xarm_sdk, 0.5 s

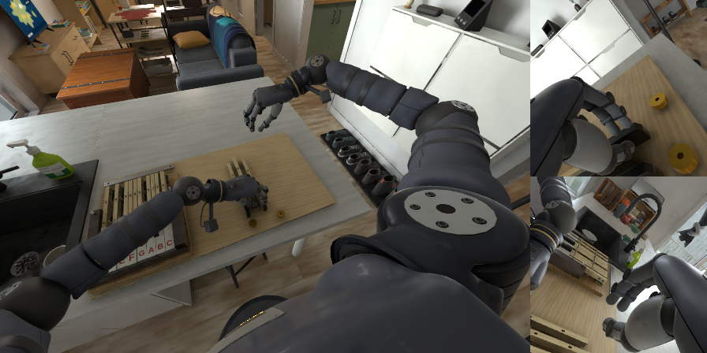R 519 -281 1132, 11 42 -90, 24 87 43, 14, tips 15 32 124, 24 61 125, 6 61 126, -10 40 66, -21 39 59. L 389 -200 960, -7 -38 -92, 18 90 -39, 13, tips 15 -33 124, 24 -61 125, 6 -61 125, -10 -40 66, -21 -39 60. Base. Camera 113 -42 1498, 51 -34 -79, -55 -83 0
right.set_servo_cartesian([519.0, -281.4, 1132.4, 154.4, 0.0, 164.7])
right.set_gripper_position(125)
right.move_thumb(15.2, 31.9, 124.2)
right.move_index(23.6, 60.8, 125.4)
right.move_middle(5.9, 61.3, 125.7)
right.move_ring(-10.1, 40.5, 65.6)
right.move_little(-21.1, 39.5, 59.0)
left.set_servo_cartesian([389.4, -200.1, 960.1, -157.2, 0.2, 168.8])
left.set_gripper_position(116)
left.move_thumb(15.4, -32.7, 124.3)
left.move_index(24.2, -61.0, 125.5)
left.move_middle(5.9, -60.8, 124.9)
left.move_ring(-9.6, -40.4, 66.1)
left.move_little(-21.4, -39.1, 59.9)
base.move(0.0, 0.0, 0.0)

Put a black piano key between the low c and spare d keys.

right.set_servo_cartesian([519.1, -281.4, 1132.3, 154.4, 0.0, 164.7])
right.set_gripper_position(127)
right.move_thumb(15.2, 32.2, 124.9)
right.move_index(23.4, 60.4, 125.2)
right.move_middle(5.9, 61.4, 125.7)
right.move_little(-20.8, 39.5, 59.1)
left.set_servo_cartesian([402.4, -202.5, 963.1, -157.2, 0.2, 168.8])
left.set_gripper_position(125)
left.move_thumb(14.8, -32.5, 124.4)
left.move_index(24.2, -60.9, 125.5)
left.move_middle(5.9, -60.9, 125.0)
left.move_ring(-9.6, -40.4, 66.2)
left.move_little(-21.2, -39.1, 60.0)
